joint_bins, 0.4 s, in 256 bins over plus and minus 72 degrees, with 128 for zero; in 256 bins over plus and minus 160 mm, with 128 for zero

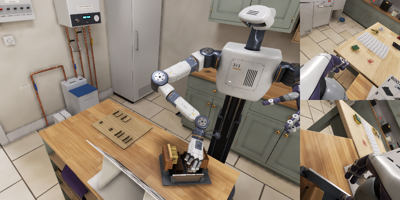R joints 72 35 -107 107 13 -63 70, 561 -99 114, 27 -23 -94, 88 45 15, 29, tips 15 24 124, 23 69 124, 5 66 125, -10 41 61, -22 40 54. L joints 78 56 -51 137 54 -88 134, 506 141 494, 46 -68 -57, -76 -63 15, 96, tips 15 12 123, 21 -106 124, 4 -106 125, -13 -107 122, -28 -104 102. Torso joints 882. Base. Camera 1189 -3 867, -75 -40 -53, -49 87 3

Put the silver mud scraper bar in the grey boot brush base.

137 159 133 165 135 134 131 72 128 128 128 128 128 128 128 128 128 128 128 130 128 128 129 128 128 128 128 128 128 128 255 128 128 128 128 128 128 128 128 128 128 128 128 128 128 128 127 128 128 128
